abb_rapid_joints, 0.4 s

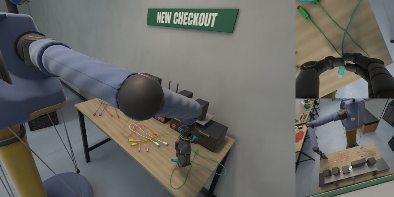R joints 84 89 -111 96 -63 -4 -137, 497 -789 60, 0 -1 -100, -60 -80 0, 0, tips 0 -13 159, 15 4 160, -15 12 160. Torso joints 830. Base. Camera -145 -1050 787, 68 58 -45, 67 -74 6
MoveAbsJ [84.4,89.0,-111.2,95.6,-63.0,-3.5,-136.9], vmax, fine, tool0;
g_MoveTo 0.0;
Set_thumb [0.0,-13.2,158.5];
Set_index [15.2,4.3,159.7];
Set_middle [-15.2,11.7,159.7];
Set_torso [829.6];
Set_base [0.0,0.0,0.0];

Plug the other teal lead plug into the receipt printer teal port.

MoveAbsJ [86.0,85.8,-105.6,98.8,-70.6,-3.9,-97.7], vmax, fine, tool0;
Set_thumb [0.0,-8.7,156.1];
Set_index [15.2,1.7,158.4];
Set_middle [-15.2,7.3,157.8];
